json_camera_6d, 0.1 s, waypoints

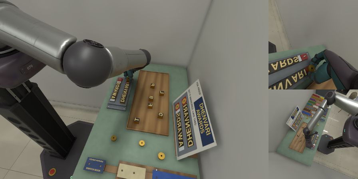R -33 -68 825, -2 68 73, -46 -66 60, 18, tips 15 29 124, 24 63 125, 6 62 125, -10 41 64, -21 39 58. Base. Camera 610, 1 -68 -73
{"arm": {"position": [-0.033, -0.068, 0.825], "rotation": [-0.889, 0.325, -0.323, -0.458, -0.657, 0.599], "gripper": 0.018, "thumb": [0.015, 0.029, 0.124], "index": [0.024, 0.063, 0.125], "middle": [0.006, 0.062, 0.125], "ring": [-0.010, 0.041, 0.064], "little": [-0.021, 0.039, 0.058]}, "base": [0.000, 0.000, 0.000]}

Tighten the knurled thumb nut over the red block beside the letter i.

{"arm": {"position": [-0.033, -0.068, 0.825], "rotation": [-1.000, -0.012, -0.008, 0.003, -0.728, 0.686], "gripper": 0.003, "thumb": [0.017, 0.045, 0.120], "index": [0.023, 0.053, 0.122], "middle": [0.005, 0.054, 0.122], "ring": [-0.010, 0.041, 0.060], "little": [-0.020, 0.040, 0.055]}, "base": [0.000, 0.000, 0.000]}
